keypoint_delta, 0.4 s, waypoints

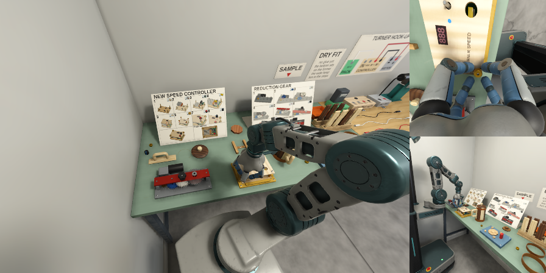R 189 619 364, 0 100 0, -49 0 -87, 29, tips 0 -24 157, 24 0 157, 0 24 158, -24 0 158. Base. Camera 699, 0 71 70, 100 0 0

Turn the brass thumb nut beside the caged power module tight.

R500500500495500491505500509t500506500i496500500m500495500r506500500 B500500500
